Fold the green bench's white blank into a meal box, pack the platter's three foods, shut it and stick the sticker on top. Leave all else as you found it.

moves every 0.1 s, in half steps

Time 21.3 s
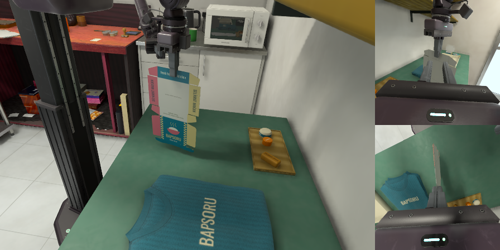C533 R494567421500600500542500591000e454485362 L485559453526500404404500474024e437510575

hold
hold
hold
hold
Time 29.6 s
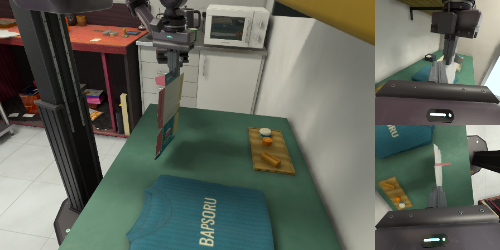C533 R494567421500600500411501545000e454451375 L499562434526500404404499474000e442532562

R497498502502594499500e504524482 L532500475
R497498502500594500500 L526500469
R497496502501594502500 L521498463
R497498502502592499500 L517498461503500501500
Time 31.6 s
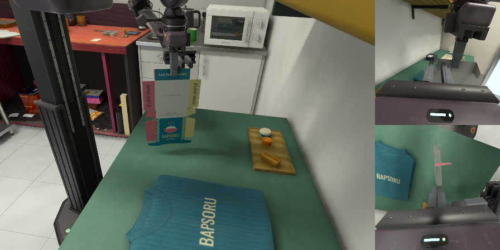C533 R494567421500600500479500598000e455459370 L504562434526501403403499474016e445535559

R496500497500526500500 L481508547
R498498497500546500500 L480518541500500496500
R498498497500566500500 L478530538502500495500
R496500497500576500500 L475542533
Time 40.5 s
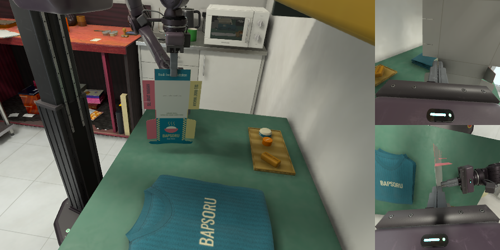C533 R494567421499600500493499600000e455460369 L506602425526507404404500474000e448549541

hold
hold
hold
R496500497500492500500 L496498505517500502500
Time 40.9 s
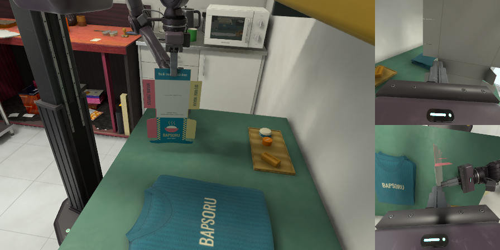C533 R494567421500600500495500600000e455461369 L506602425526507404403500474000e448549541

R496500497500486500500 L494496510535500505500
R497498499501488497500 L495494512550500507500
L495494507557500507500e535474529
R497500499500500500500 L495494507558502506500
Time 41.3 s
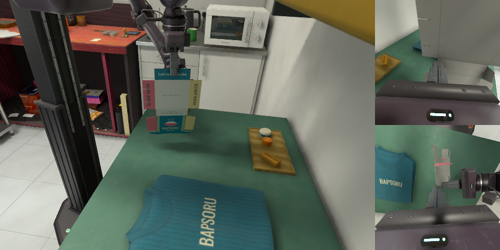C533 R494567421500600500488500599000e454460369 L506601427525541412403505475000e452543549

L497496506551502506500
L497498504520500503500
L497502499483500498500
L497504495455500493500
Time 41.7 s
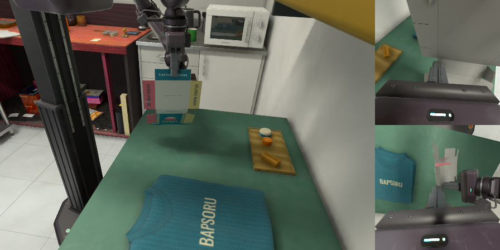C533 R494567421500600500488500599000e455460369 L506600428523558422403507476000e456542549

L497502495448500493516
L498500497465500495500
hold
hold
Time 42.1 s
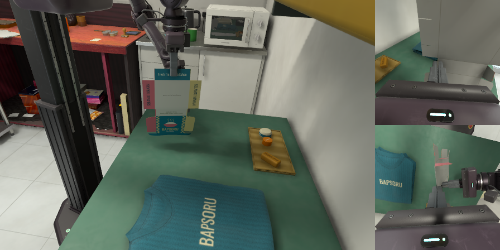C533 R494567421500600500488500599000e455460369 L505601428525531408403504475000e451544548

hold
hold
R496498500499496498500 L495498503
R496498500499482498500 L489494518498498505500
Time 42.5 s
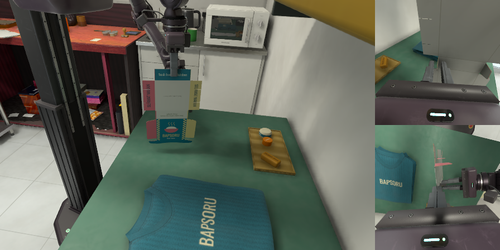C533 R494567421500600500487500599000e455460369 L505601427525532409403504475016e451544548

R497500499500470500500 L485490531497498511500
R497500499500478500500 L483488544
R497498499500492500500 L483482548
L483472551
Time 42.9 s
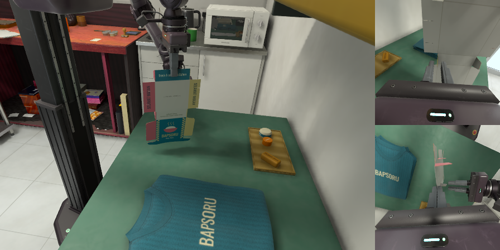C533 R494567421500600500472500596000e455459370 L503599437524532408403499474016e449538556

R497498499500504500500 L484462550
R497498499500518500500 L483462560504502500500
R497498499500536500500 L482466565509508500497
R497498499502564499500 L487488551515514498500
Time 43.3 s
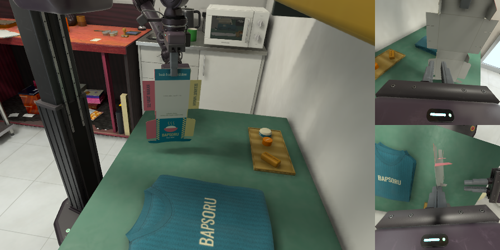C533 R494567421500600500486500599000e455460370 L499591450522535409403500476016e449525567

R496500497502590499500 L495510532519518496500
R498500497500600500500e503528489 L499520519517516497500
R498500497500600500500 L499522514515514498500
R496498500500600500500 L499520514515512498500
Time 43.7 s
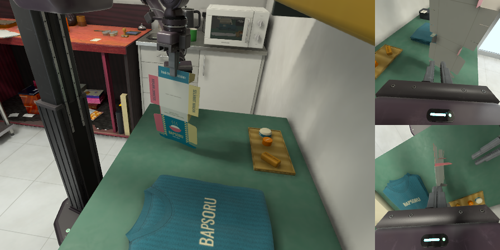C533 R494567421500600500547500588000e455466366 L499594455513545412401503487013e455519569

R496498500500602500500e503522496 L498518513515512498497
R496498500500602500500 L498518513513512499500
R496498500500600500500e503504501 L499518514513512499500
R497500499500600500500 L500518512515512498500
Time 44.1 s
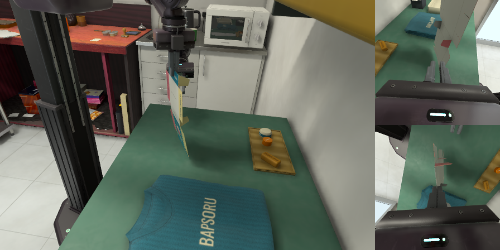C533 R494567421500600500595500531000e455470365 L499598458505554416400505497010e459518568

R497500499500602500500e501498502 L500518512515514498500
R496500497500602500500e500498500 L498520513513514499500
R497496499500596500500e501488506 L499518514513512499503
R497498499500576500500 L498518513515512498500
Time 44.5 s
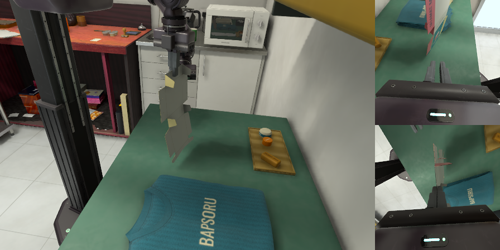C533 R494567421500600500590500456000e455469365 L500603461498563422400505507010e463519567

R496498497500554500500e500500500 L499518514515512498500
R493500488503550501500 L499520514515514498500
R489502476503554501500 L501522513515514498497
R487504473503556501500 L500524512517514497500
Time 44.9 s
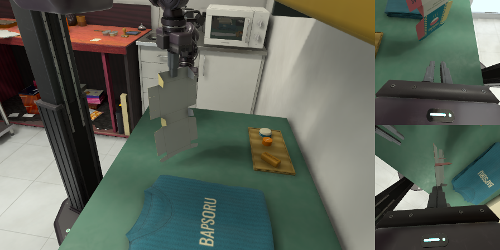C533 R493567419500600501557501418000e453471362 L500608465490572432402505519013e467521564

R487504473503558501500e485504477 L501526513520516498487
R487502473503558501500e484502475 L500530512520518498500
R488500475503556501500e481508474 L502534508520518498500
R488502475503556501500e481512474 L503536498520516498500
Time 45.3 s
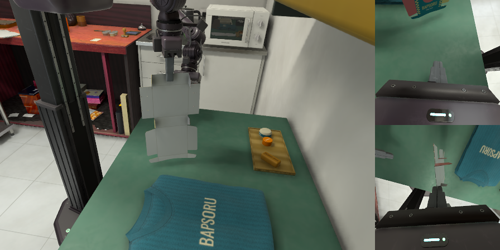C533 R491568413500600503517503401000e449472356 L501615467483582445405503532000e471525559

R488502475503558501500 L504536486517514497500
R488504475504558500500 L502534471511510499500
R489510476507554501500 L501532461507506501500
R495524491512544498500 L501528456
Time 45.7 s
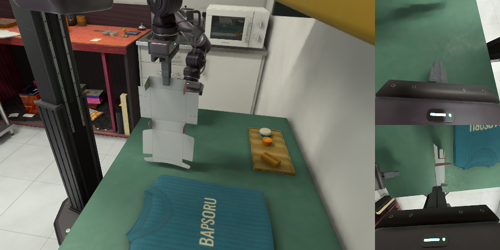C533 R489570408501600506474507404000e444477349 L502623462480586453408500540000e475532548

R501540511518530495500 L501526453
R509546529523514492500 L501524453
R516544541526504490500e488542491 L502520458
R519544551532500487500e486548492 L500512475
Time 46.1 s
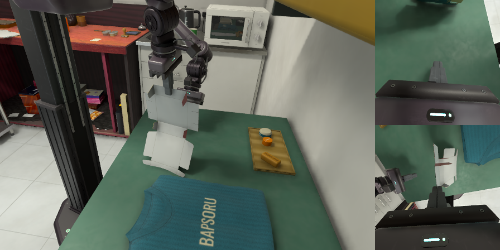C533 R491578412507598520461521410000e440486346 L503628453479586454408499540000e477538539

R522546556536498482500e477556488
R522548556544500480500e466566485
R521546554549500477500e458574487
R518550549553500475500e458580494
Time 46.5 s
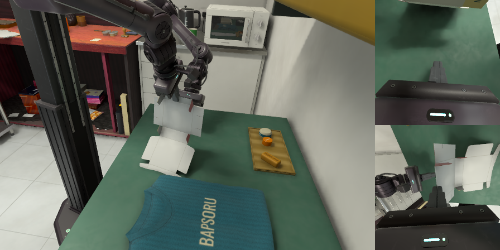C533 R497590426521584551466555423000e433500343 L503629451480586454408500540000e477538538

R517550543553500475500
R515548535547500478500
R512540530538500481500
R506522519523500487500
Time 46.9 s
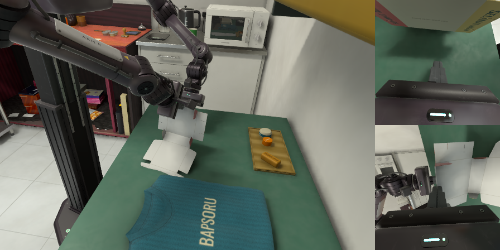C533 R501601434532558575477582447000e427516346 L503629451480586454408500540000e477538538

hold
hold
hold
hold
R497500499 L497500499
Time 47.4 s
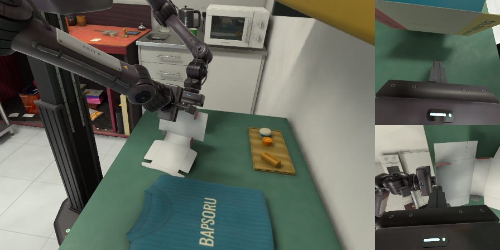C533 R501601435533554577479584450000e426518346 L503629451480586454408500540000e477538538

hold
Re503504498 L498500501e503508501
Re504508495 Le505514504
Re502510495 Le503516505
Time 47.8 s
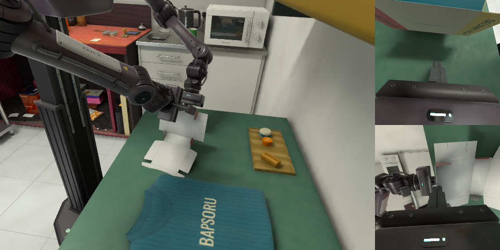C533 R501602435533554577479584450000e426519346 L503630451480586454408500540000e478540539

Re499512494 Le505516504
Re499514494 Le506518506
Re498516492 L497496499e504522507
Re498518492 Le504524507
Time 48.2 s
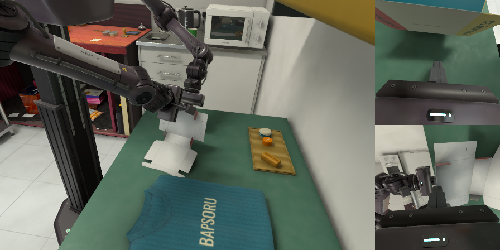C533 R501602435533554577479584450000e425522344 L503629451480586454408500540000e478544541

Re499518489 Le506526506
Re499520489 Le507528508
Re497522490 Le508530507
Re497522490 Le508530507
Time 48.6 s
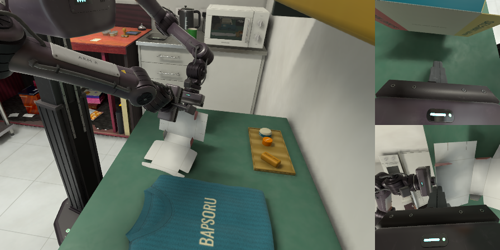C533 R501602435533554577479584450000e424526341 L503629451480586454408500540000e479550544

Re497524490 Le507530505
Re497524490 Le507530505
Re498524492 Le509530504
Re498524492 Le509530504
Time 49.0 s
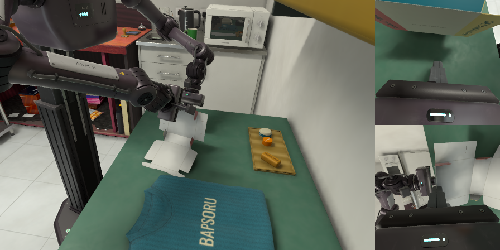C533 R501602434533554577479584450000e423531339 L503629451480587454408500540000e480556546

Re498524492 Le508532502
Re498524492 Le508532502
Re497524495 Le510532501
Re497524495 Le509532500
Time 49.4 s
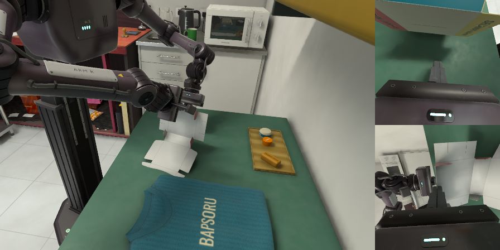C533 R501602435533554577479584450000e422536337 L503629451480586454408500540000e482563547

Re497524495 Le509532500
Re499524494 Le511530499
Re500524496 Le511530499
Re500522496 Le510528497
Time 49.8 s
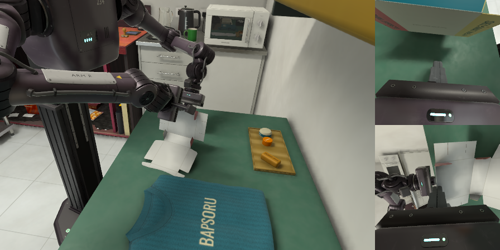C533 R501602435533554577479584450000e421541335 L503629451480586454408500540000e483569548

Re501518497 L497500499e508526498
Re501516497 Le507522496
R497500499e502514499 Le507518496
Re502512499 Le505514497
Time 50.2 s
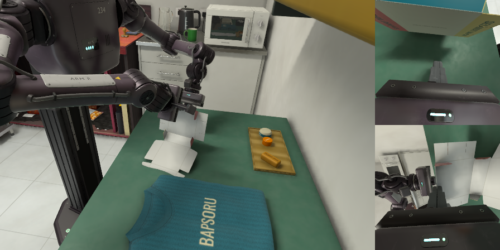C533 R501602434533554577479584450000e420545335 L503629451480586454408500540000e485574548

hold
Re503506501 L498502501e503508498
Le503508498
L496500500
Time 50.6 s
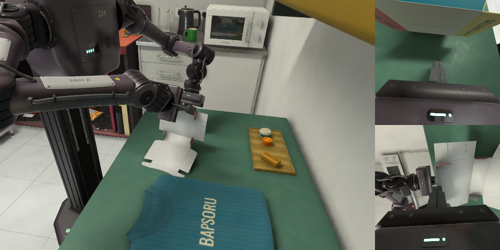C533 R501602435533554577479584450000e420546334 L503630451480586454408500540000e485575548

hold
hold
hold
R497514499513498495500 L494510485e508502489
R496526497526498490500 L488522470e514502481
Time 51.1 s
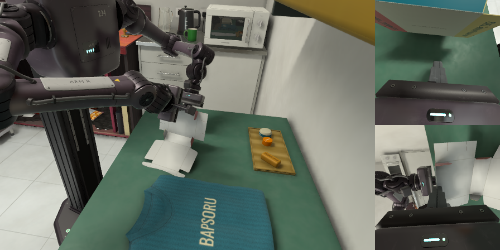C533 R501603435533551580480586453000e419548334 L503631450480586454408500540000e486575547

R496532493530500488500 L484526463501500497500e517504477
R495532491530500488500 L483526461e516506475
R496532493530500488500 L484526463e511512471
R495528496527500487500 L487524468
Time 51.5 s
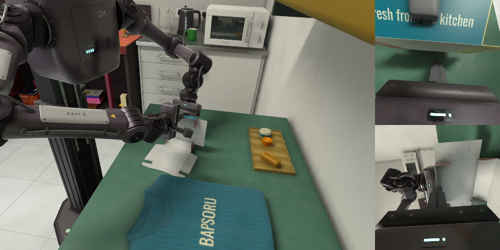C533 R500610433537528589489596474000e414558335 L499637441481587454408500540000e488577542

R496516497517500490500 L490514483
R497504499
hold
hold
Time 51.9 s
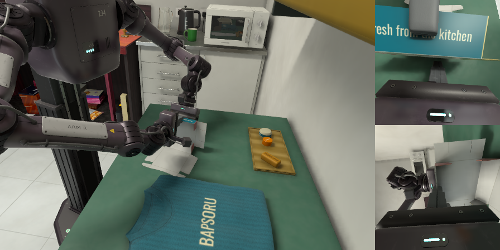C533 R500612433537520591493598482000e413562336 L498639439481587454408501540000e488578541

hold
hold
L500498500
R498496501 L500496500
hold
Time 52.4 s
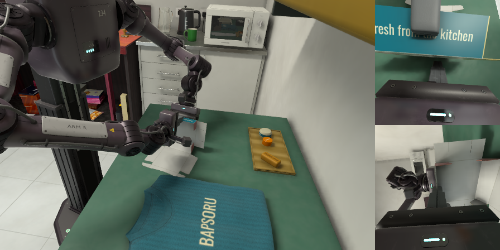C533 R500612433538520591493598482000e413561336 L499638439481587454408501540000e489578541

L498496501
L498498501
hold
R497502499503500498500 L497502499
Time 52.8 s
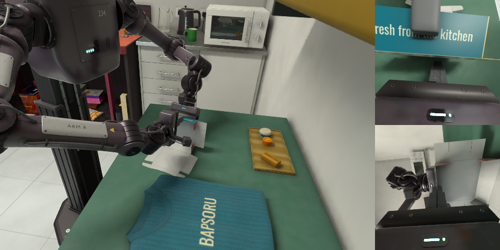C533 R500612433538519591493598482000e413561336 L499638439481587454408501540000e489578541

R496508497510500497500 L496508497
R496514497515500494500 L495510496
R497518495517502493500
R497518495518500492500
